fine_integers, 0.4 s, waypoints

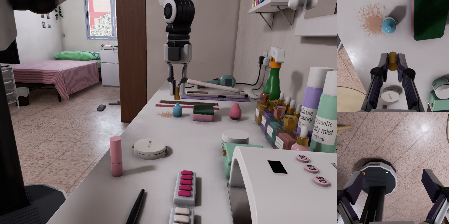R 680 -249 239, 0 0 -100, 0 -100 0, 96. L 517 511 98, 1 0 -100, 82 58 1, 15. Camera 1054 68 253, -76 58 -31, 60 80 2
67978,-24873,23867,-31403,4,51,9599,51712,51113,9845,14402,27836,73,1516

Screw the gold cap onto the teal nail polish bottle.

67971,-24812,23908,-31418,7,23,9600,48296,54188,8645,11441,29195,26,0
